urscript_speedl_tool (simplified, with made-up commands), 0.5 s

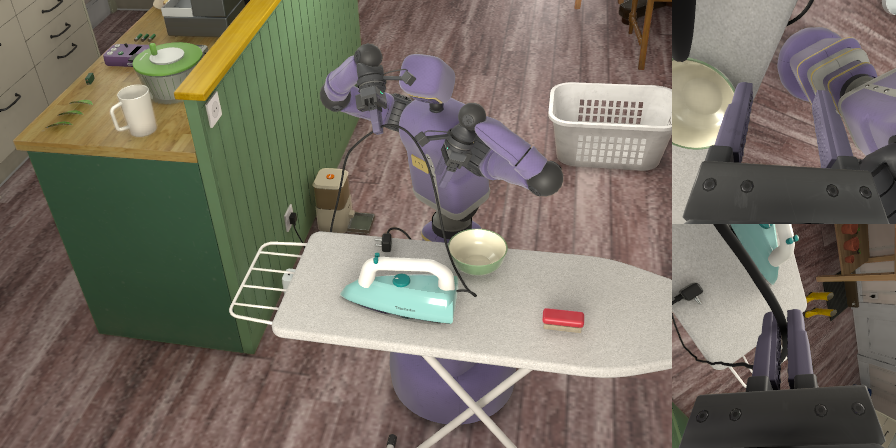R 9 966 1595, 6 67 -74, -36 -68 -64, 5. L 157 1116 1593, -41 91 0, -8 -3 100, 44. Camera 2194, -6 61 79, 100 9 0

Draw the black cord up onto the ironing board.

right: speedl(in_tool([0.136, 0.137, -0.026, -0.35, 0.21, -0.33]), a=5)
right: rq_move(238)
left: speedl(in_tool([-0.001, 0.000, 0.000, 0.00, 0.00, 0.00]), a=5)
left: rq_move(90)
